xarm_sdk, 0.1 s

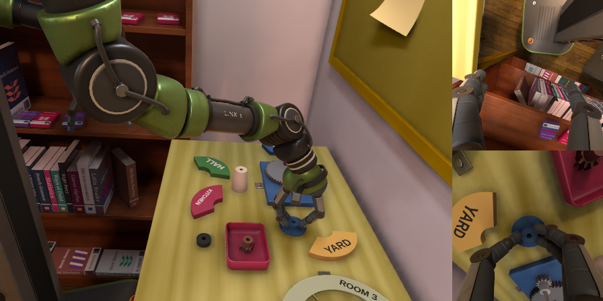R 519 -155 827, 0 0 -100, -81 58 0, 19, tips 0 -17 145, 12 18 146, -12 19 146. L 107 221 913, 10 0 -100, -100 0 -10, 126, tips 0 75 145, 12 -74 147, -12 -74 147. Camera 174 -642 1339, 28 81 -51, 96 -28 7
right.set_servo_cartesian([518.5, -155.2, 826.6, -179.9, 0.0, -125.4])
right.set_gripper_position(127)
right.move_thumb(0.0, -17.4, 145.0)
right.move_index(11.5, 17.6, 146.4)
right.move_middle(-11.5, 19.4, 146.3)
left.set_servo_cartesian([106.8, 221.1, 912.7, -174.5, -0.1, -90.1])
left.set_gripper_position(850)
left.move_thumb(0.0, 75.2, 145.4)
left.move_index(11.5, -74.1, 146.5)
left.move_middle(-11.5, -74.1, 146.5)

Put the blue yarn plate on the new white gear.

right.set_servo_cartesian([520.6, -151.8, 879.8, -179.9, 0.0, -125.4])
right.set_gripper_position(26)
right.move_thumb(0.0, -12.3, 143.6)
right.move_index(11.5, 13.6, 145.4)
right.move_middle(-11.5, 15.4, 145.5)
left.set_servo_cartesian([106.8, 221.1, 912.7, -174.5, -0.1, -90.0])
